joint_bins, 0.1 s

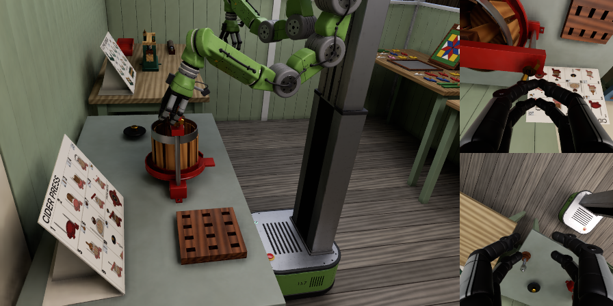R joints 62 -26 88 56 107 163 -77, 259 -531 346, 0 0 -100, -53 85 0, 50, tips 18 -33 146, 18 33 146, -18 33 147, -18 -33 146. L joints 8 4 39 78 141 118 48, 615 266 315, 42 4 -91, -10 99 0, 0, tips 19 8 147, 18 -3 146, -18 -8 147, -18 6 147. Torso joints 839. Base. Camera 649 1307 765, -20 -85 -48, -98 20 6

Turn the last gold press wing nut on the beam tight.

128 127 129 128 128 128 128 102 128 128 128 128 128 128 128 128 128 128 128 128 123 124 130 132 125 130 131 0 128 126 127 128 130 127 128 130 127 128 126 127 128 128 128 128
